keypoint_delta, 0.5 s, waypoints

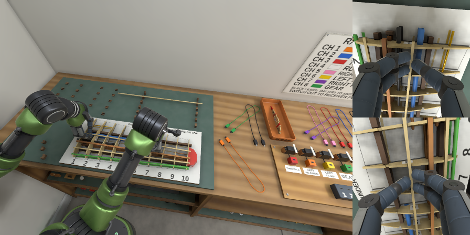R -50 582 312, -2 100 -5, -17 -6 -98, 0, tips 0 -9 145, 12 9 146, -12 8 147. L -347 576 361, -3 100 -4, 16 5 99, 0, tips 0 8 146, 12 -9 147, -12 -8 147. Base. Camera 650, 3 79 62, 100 -4 0

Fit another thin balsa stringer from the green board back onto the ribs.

R500500500500501496502501505t500505498i500497499m500495498 L500501500t500495498i500503499m500505498 B500500500
